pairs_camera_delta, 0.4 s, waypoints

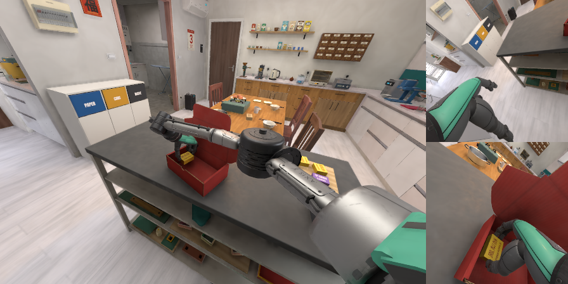R -125 60 656, -5 85 52, 68 -35 64, 54, tips 16 12 124, 23 81 125, 6 81 125, -10 43 56, -22 42 51. L -480 130 222, -6 85 53, 42 50 -76, 96, tips 15 12 123, 23 -106 124, 6 -106 125, -10 -40 66, -22 -39 60. Base. Head -25 25. Camera 462, 6 -85 -53

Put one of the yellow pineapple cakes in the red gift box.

R: position x=-2 y=+30 z=+18 rotation rx=+0.2 ry=+0.0 rz=+0.1 grip=-15 thumb thumb_x=+1 thumb_y=+12 thumb_z=-1 index index_x=+0 index_y=-6 index_z=+0 middle middle_x=+0 middle_y=-5 middle_z=-1 ring ring_x=+0 ring_y=+0 ring_z=+0 little little_x=+0 little_y=+0 little_z=+0 | L: position x=+0 y=+0 z=+0 thumb thumb_x=+0 thumb_y=+0 thumb_z=+0 index index_x=-1 index_y=+0 index_z=+0 middle middle_x=+0 middle_y=+0 middle_z=+0 ring ring_x=+0 ring_y=+0 ring_z=+0 little little_x=+0 little_y=+1 little_z=+0 | base forward=+0 left=+0 turn_left=+0.0
